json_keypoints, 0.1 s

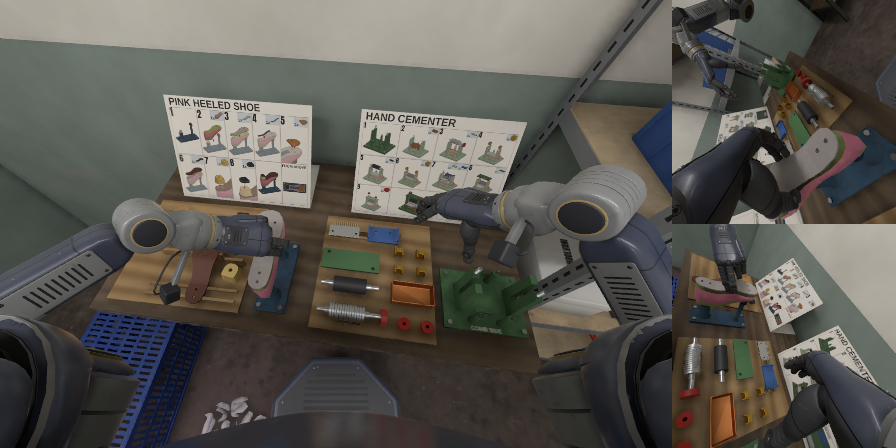R 362 -203 251, 0 0 -100, 76 64 0, 96, tips 15 -12 123, 21 106 124, 4 106 125, -13 107 122, -28 104 102. L 383 157 179, 46 -4 -89, 10 100 0, 46, tips 15 -16 124, 24 -76 125, 7 -79 125, -10 -42 56, -22 -42 51. Base. Head 0 57. Camera 102 0 697, 54 0 -84, 0 -100 0
{"right": {"points": [362.2, -203.1, 371.2, 317.6, -240.8, 251.5, 406.3, -166.1, 251.0], "thumb": [14.9, -12.0, 123.1], "index": [21.1, 105.7, 124.2], "middle": [4.0, 106.3, 125.3], "ring": [-12.5, 106.7, 121.6], "little": [-28.1, 104.4, 102.2]}, "left": {"points": [327.6, 162.0, 285.5, 385.8, 189.9, 179.1, 379.3, 124.2, 178.8], "thumb": [15.2, -16.5, 124.4], "index": [24.0, -76.2, 125.0], "middle": [6.5, -78.9, 124.8], "ring": [-10.0, -42.4, 56.0], "little": [-22.0, -41.9, 50.7]}, "base": [0.0, 0.0, 0.000], "head": [0.001, 0.994]}

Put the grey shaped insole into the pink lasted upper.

{"right": {"points": [362.1, -203.0, 371.3, 317.5, -240.8, 251.5, 406.2, -166.1, 251.0]}, "left": {"points": [328.1, 162.4, 280.3, 385.2, 182.4, 173.5, 379.7, 131.6, 173.3], "thumb": [16.2, -34.4, 121.4], "index": [23.3, -68.9, 124.0], "middle": [6.2, -69.2, 122.8], "ring": [-10.2, -42.6, 55.8], "little": [-21.4, -41.5, 51.0]}, "base": [0.0, 0.1, 0.000]}
